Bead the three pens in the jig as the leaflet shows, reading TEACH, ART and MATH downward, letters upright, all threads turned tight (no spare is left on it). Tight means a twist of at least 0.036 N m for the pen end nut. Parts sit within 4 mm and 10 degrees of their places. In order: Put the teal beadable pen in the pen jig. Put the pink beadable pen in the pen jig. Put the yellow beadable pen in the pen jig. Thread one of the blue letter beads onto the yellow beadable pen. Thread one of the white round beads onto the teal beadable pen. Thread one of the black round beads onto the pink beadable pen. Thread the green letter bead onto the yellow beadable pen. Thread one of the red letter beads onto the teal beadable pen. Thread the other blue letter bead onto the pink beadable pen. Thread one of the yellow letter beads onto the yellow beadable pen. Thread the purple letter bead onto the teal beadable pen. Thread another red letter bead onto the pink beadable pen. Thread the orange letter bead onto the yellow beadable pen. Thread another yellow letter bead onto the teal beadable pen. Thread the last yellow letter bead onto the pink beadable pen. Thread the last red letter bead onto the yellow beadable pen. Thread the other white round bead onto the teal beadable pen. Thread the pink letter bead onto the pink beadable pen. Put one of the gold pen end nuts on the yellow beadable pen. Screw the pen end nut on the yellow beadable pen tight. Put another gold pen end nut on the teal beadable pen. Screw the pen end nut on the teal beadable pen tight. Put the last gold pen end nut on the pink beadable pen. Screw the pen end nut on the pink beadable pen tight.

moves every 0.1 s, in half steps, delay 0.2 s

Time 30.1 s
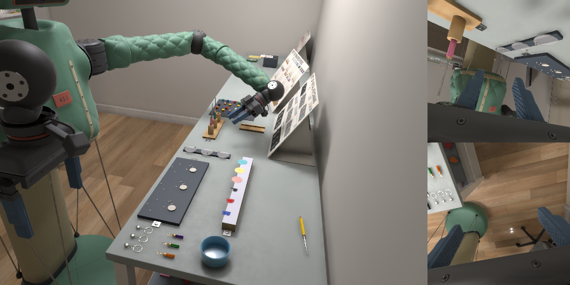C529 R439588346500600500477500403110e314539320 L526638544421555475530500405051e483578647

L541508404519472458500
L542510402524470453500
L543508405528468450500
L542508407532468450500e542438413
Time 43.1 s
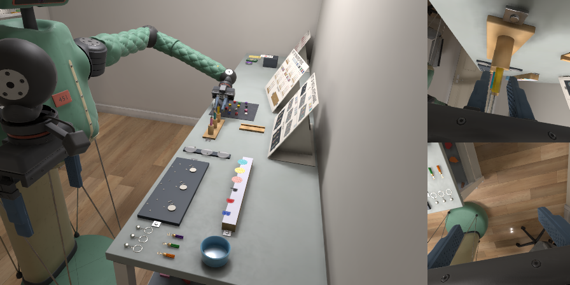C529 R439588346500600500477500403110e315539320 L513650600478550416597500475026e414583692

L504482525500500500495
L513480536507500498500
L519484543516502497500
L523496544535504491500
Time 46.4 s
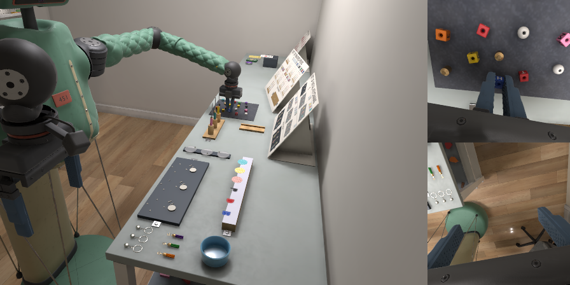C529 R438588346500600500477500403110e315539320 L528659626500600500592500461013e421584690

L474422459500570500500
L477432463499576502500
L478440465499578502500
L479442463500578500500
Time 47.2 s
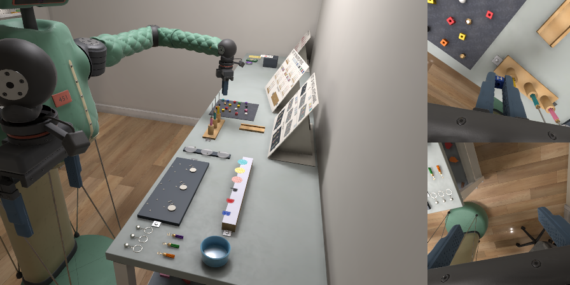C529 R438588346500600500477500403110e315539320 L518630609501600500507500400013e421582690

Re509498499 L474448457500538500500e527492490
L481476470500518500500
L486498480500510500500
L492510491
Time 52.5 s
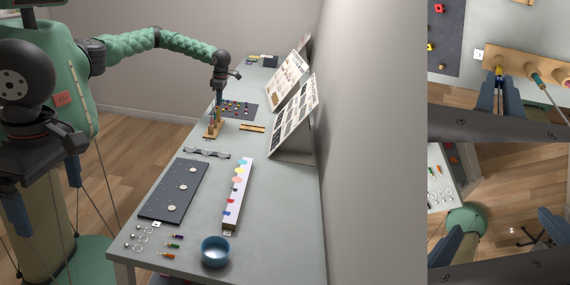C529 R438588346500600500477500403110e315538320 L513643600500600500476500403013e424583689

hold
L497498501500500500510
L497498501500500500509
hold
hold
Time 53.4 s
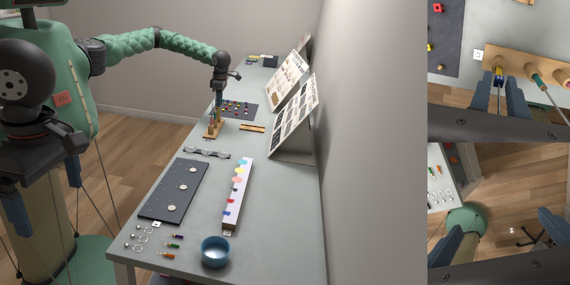C529 R438588346500600500477500403110e315538320 L513643600500600500476500403022e424583689

L498416499
L503426503
L513446511
L530482523
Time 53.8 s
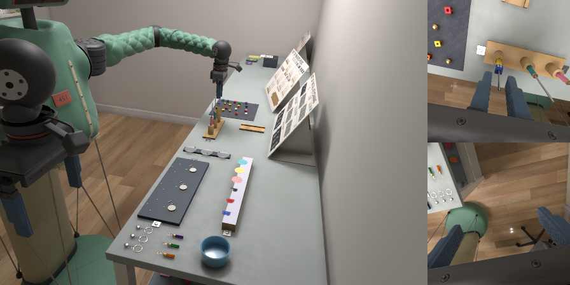C529 R438588346500600500477500403110e315538320 L513631600500600500476500403022e424582689

L550514538
L562538547
L567550550
L569558553
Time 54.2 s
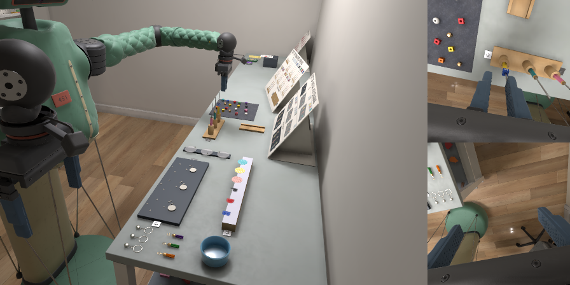C529 R438588346500600500477500403110e315538320 L520626604500600500476500403022e426582688

L567560552e532508488
L565564550e537508485
L566566548e537510483
L561566544
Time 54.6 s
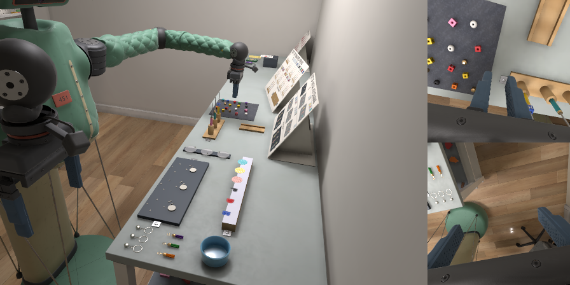C529 R439588346500600500477500403110e315538320 L535638616499600499476499403022e430584686

L554568540
L538562530
L518546515
L504526506
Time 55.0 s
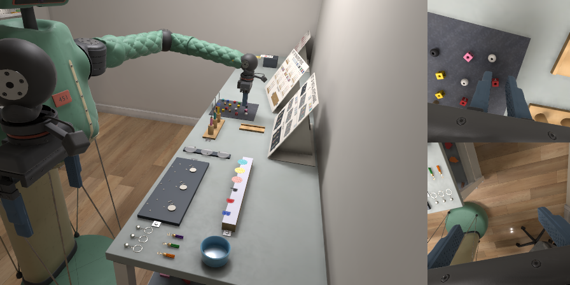C529 R439588346500600500477500403110e315538320 L549654625499600499476499403022e437586683

L497508501
hold
hold
hold
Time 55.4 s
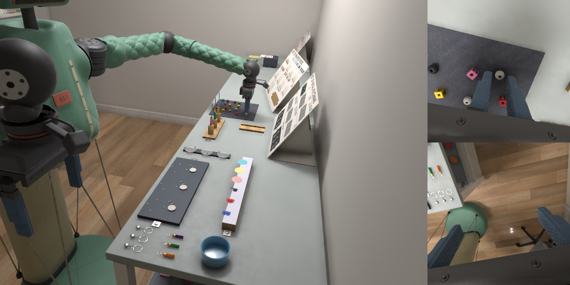C529 R438588346500600500477500403110e315538320 L551661628500600500476500403022e439588682

hold
L498510499
L497520497502500501500
L497522497
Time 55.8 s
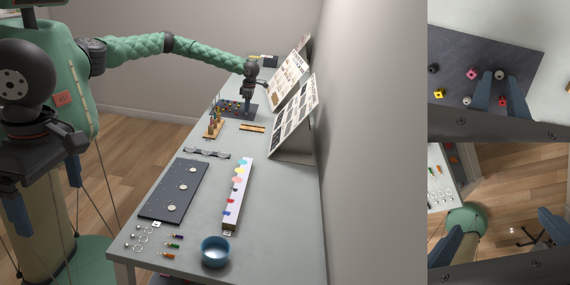C529 R439588346500600500477500403110e315538320 L552661627500600500476500403022e439588682

L498520499
hold
hold
L498496499501500498487
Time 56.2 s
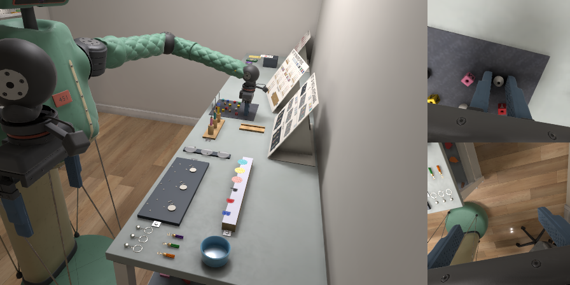C529 R439588346500600500477500403110e315538320 L551666627500600500476500403022e440589682

hold
hold
L498498499
L498494499
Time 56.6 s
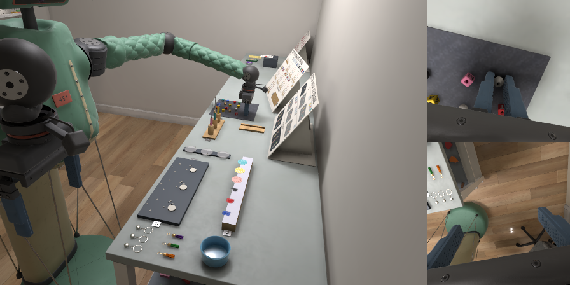C529 R438588346500600500477500403110e315538320 L551666627500600501476501403015e439589682

L496478499
L492458493500500500504
L478442478
L460434461
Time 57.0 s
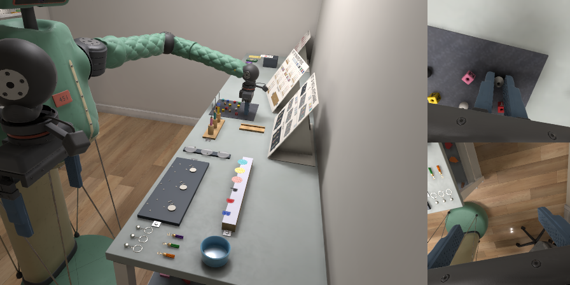C529 R439588346500600500477500403110e315538320 L551664627500600501476501403015e439589682

L448430448
L443432443
L442434440
L442436440
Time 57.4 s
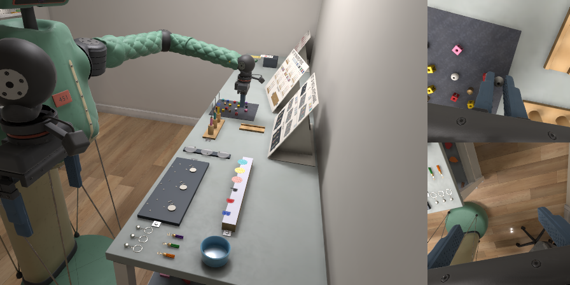C529 R438588346500600500477500403110e315538320 L543650618501600501476501403015e435586684

L439434437
L437436436499502502500
L439438437
Re507498498 L439440437e512486496
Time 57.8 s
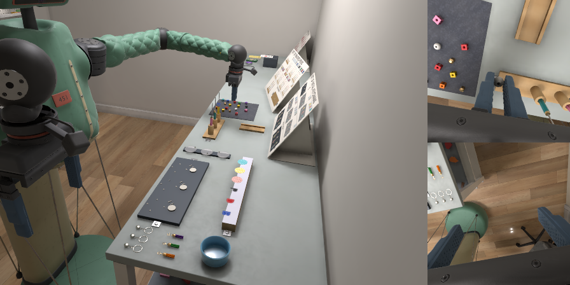C529 R438588346500600500477500403110e315538320 L530636605501600501476501403015e433584685

L437442436
L439444437
L443458445
L456472455
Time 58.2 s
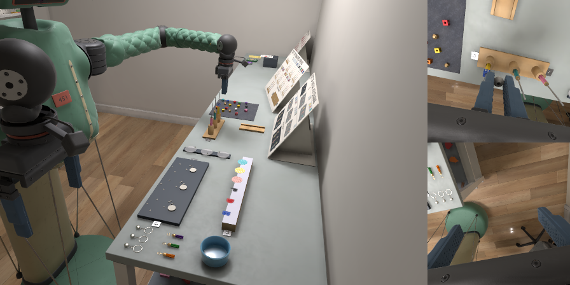C529 R438588346500600500477500403110e315538320 L515622589500600501475501403015e434581685

L473496474
L487514489
L494514498
L497504501
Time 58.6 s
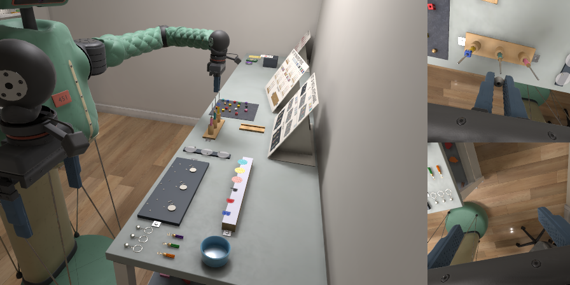C529 R438588346500600500477500403110e315538320 L509620583500600501475501403015e436581684

hold
hold
L497500501
L498506499
L498508499498498499500
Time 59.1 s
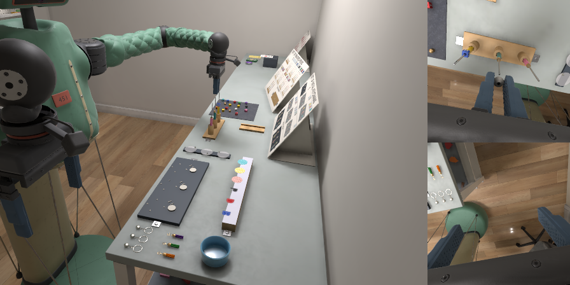C529 R438588346500600500477500403110e315538320 L509622582500600501475501403015e436581684

L497508501
L497510501
L497510501
L497508501
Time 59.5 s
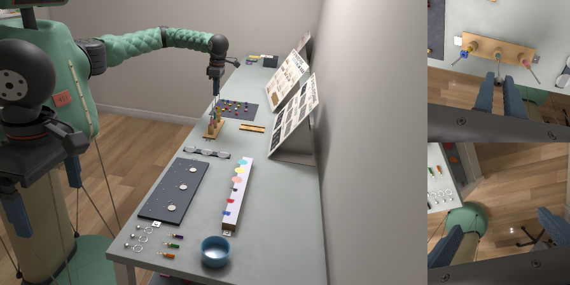C529 R438588346500600500477500403110e315538320 L509624582500600500476500403015e435582684

L497508501
L498508499
L500508500
L499508502
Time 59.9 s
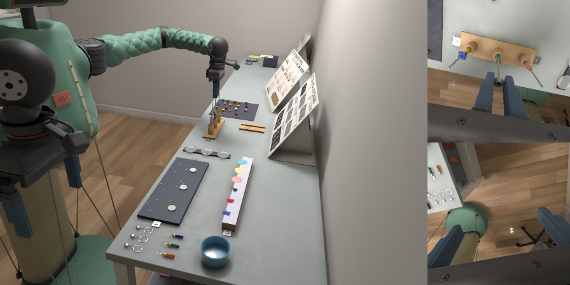C529 R438588346500600500477500403110e315538320 L508626582500600500476500403015e435582684

L497510501
L497510501
L497508501
L497508501
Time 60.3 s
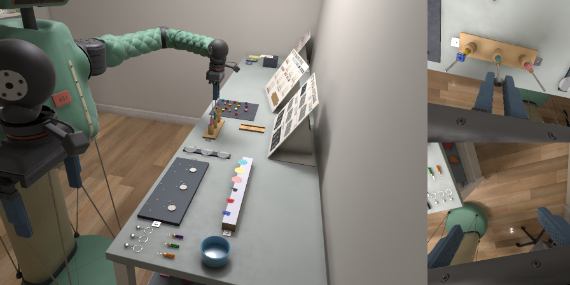C529 R438588346500600500477500403110e315538320 L509629582500600500476500403015e435582684

L497508501
L499508502
L500508500
L500510500
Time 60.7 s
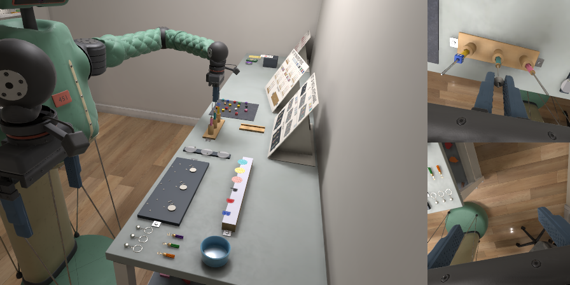C529 R438588346500600500477500403110e315538320 L509632582500600500476500403015e435583684

L497510501
L497508501
L497508501
L497510501
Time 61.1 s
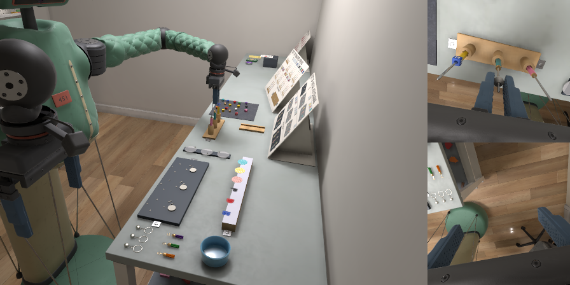C529 R438588346500600500477500403110e315538320 L509634582500600500476500403015e435583684

L497510501
L499508502
L500508500
L498508499
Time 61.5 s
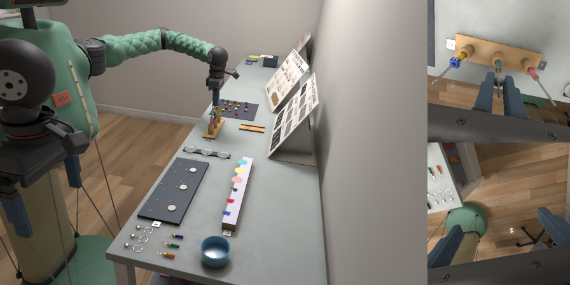C529 R438588346500600500477500403110e315538320 L509637582500600500476500403015e434584684

L497508501
L499508502
L499510502
L497510501
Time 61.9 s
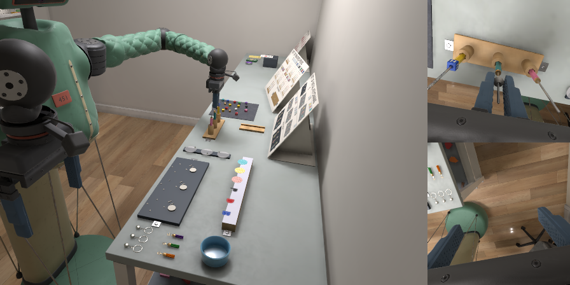C529 R438588346500600500477500403110e315538320 L509639582500600500476500403015e434584684

L497508501
L497508501
L500508500
L500508500
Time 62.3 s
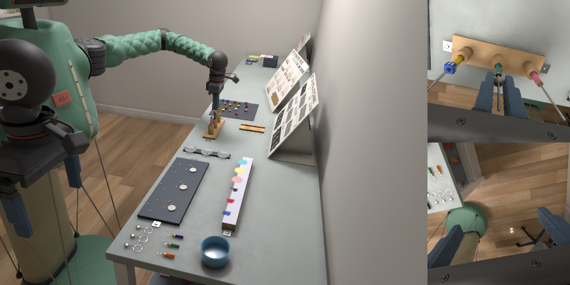C529 R438588346500600500477500403110e315538320 L509642582500600500476500403015e434585684

L499508502
L497506501
L497502501
hold
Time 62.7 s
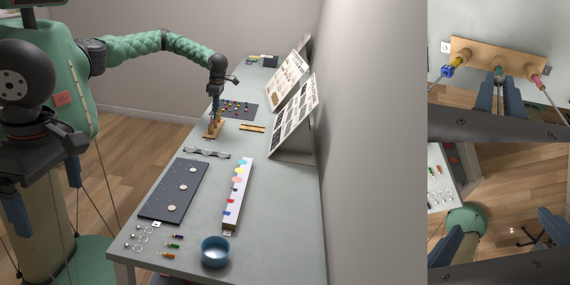C529 R438588346500600500477500403110e315538320 L509644582500600500476500403015e435585684

hold
L497500501500500500510
L497500501500500500507
hold
hold
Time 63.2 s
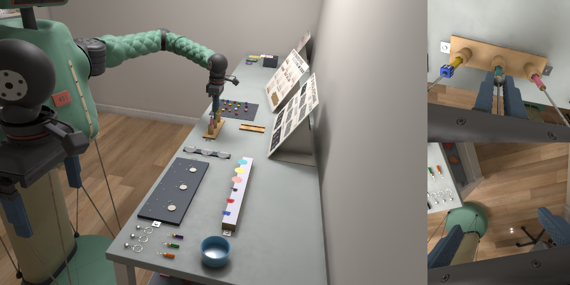C529 R438588346500600500477500403110e315538320 L509644582500600500476500403024e434585684

L500484500
L498462499
L497436501
L497416501
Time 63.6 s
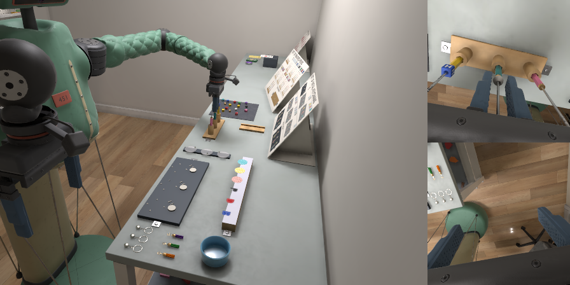C529 R438588346500600500477500403110e315538320 L509640582500600500476500403022e435585684

L499416510
L500434525
L503458552
L506478580
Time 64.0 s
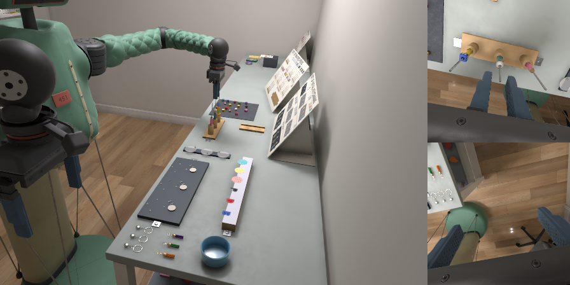C529 R438588346500600500477500403110e315538320 L509624585500600500476500403022e433582685

L506494599
L507508604
L508520606
L508528602
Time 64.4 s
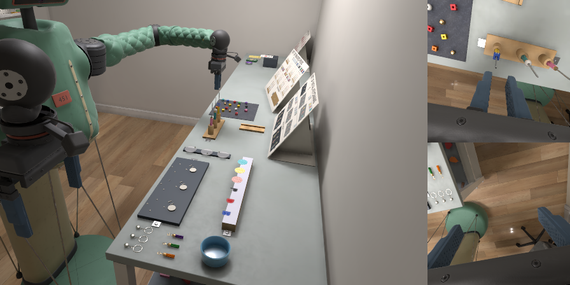C529 R438588346500600500477500403110e315538320 L511622602500600500476500403022e423581689

L507538597e451500515
L507546597e456504510
Re510502497 L507548591e463504509
L506554589
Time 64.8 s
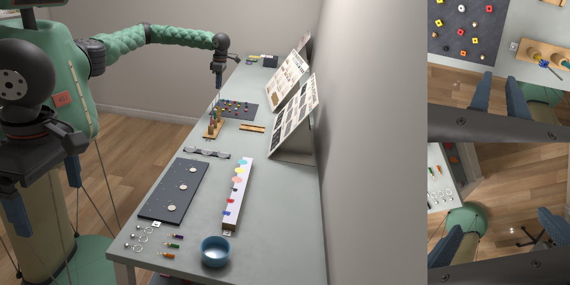C529 R438588346500600500477500403110e315539320 L513630624500600500476500403022e409580693

L506560582
L504568582
L506570576
L504572569
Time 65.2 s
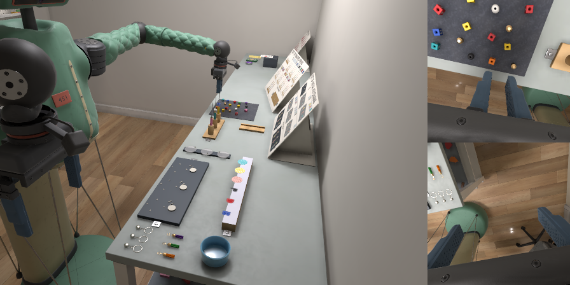C529 R438588346500600500477500403110e315539320 L515645645500600500476500403022e399579695

L504564550
L500550525
L499530508
L497510501
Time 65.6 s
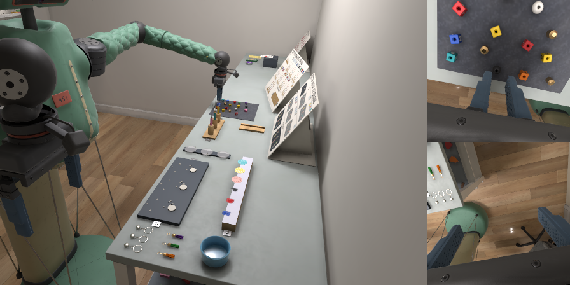C529 R438588347500600500477500403110e315539320 L516660656500600500476500403022e398579695

hold
hold
hold
hold
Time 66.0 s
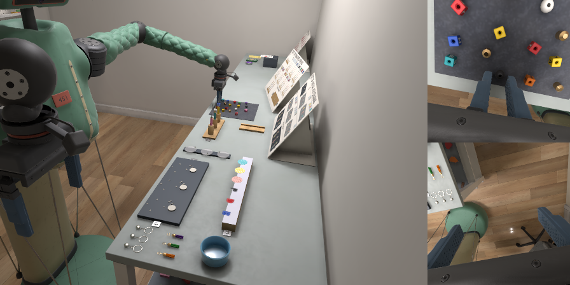C529 R438588346500600500477500403110e315539320 L516661657500600500476500403022e398579695

hold
L499496497
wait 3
L499508497
L499518496
L499520497
L500516500
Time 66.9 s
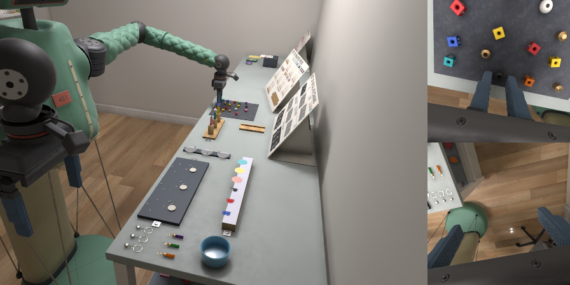C529 R438588346500600500477500403110e315539320 L516663656500600500476500403022e400579695

L500508500
hold
hold
L496496499500500500487
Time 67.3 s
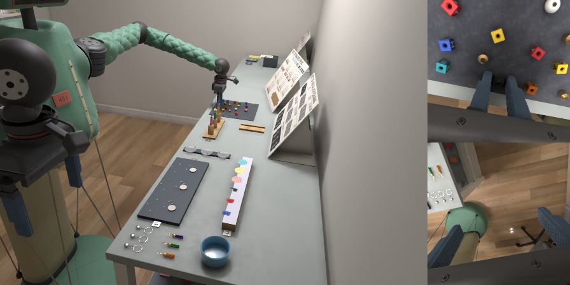C529 R438588346500600500477500403110e315539320 L516666656500600500476500403022e400579695

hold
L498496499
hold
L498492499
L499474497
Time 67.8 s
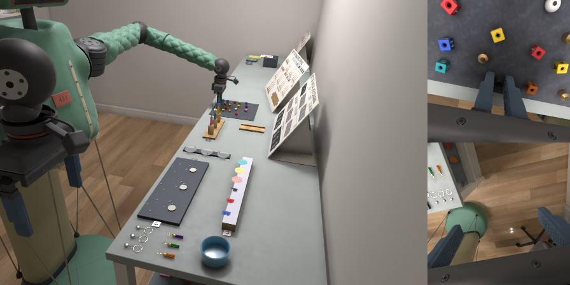C529 R438588346500600500477500403110e315539320 L516666656500600500476500403015e400579695

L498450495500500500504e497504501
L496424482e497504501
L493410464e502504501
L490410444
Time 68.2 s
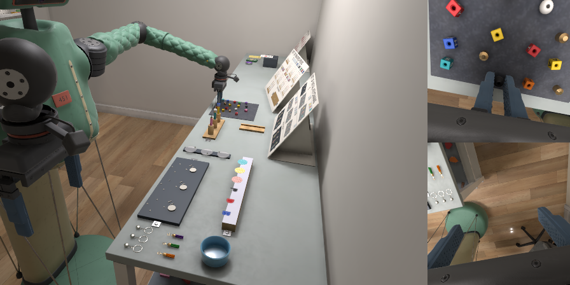C529 R439588347500600500477500403110e315539320 L516661656500600500476500403015e399579695

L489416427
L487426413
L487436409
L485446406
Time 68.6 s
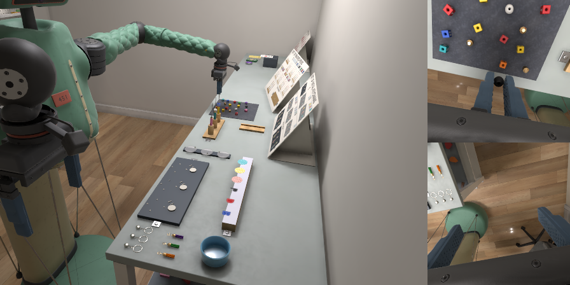C529 R438588346500600500477500403110e315539320 L515643644500600500476500403015e399580695

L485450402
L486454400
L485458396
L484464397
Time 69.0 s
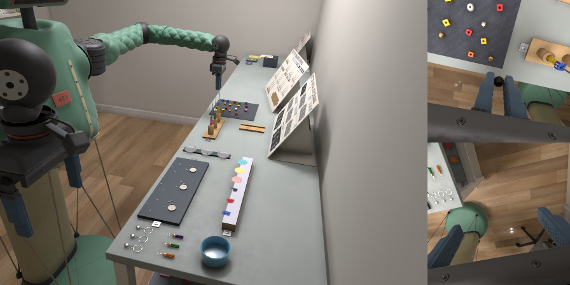C529 R439588346500600500477500403110e315539320 L512631624500600500476500403015e407580694

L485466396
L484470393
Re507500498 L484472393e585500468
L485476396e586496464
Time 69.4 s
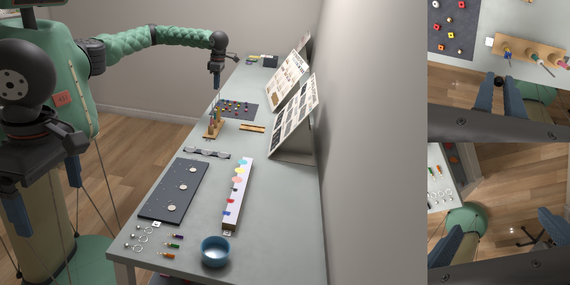C529 R438588346500600500477500403110e315539320 L509622598500600500476500403015e425581688

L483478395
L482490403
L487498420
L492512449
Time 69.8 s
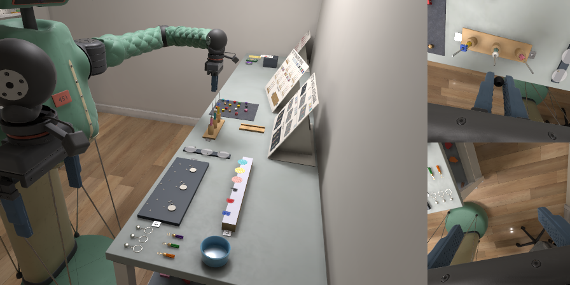C529 R438588346500600500477500403110e315539320 L506618575500600500476500403015e442581680

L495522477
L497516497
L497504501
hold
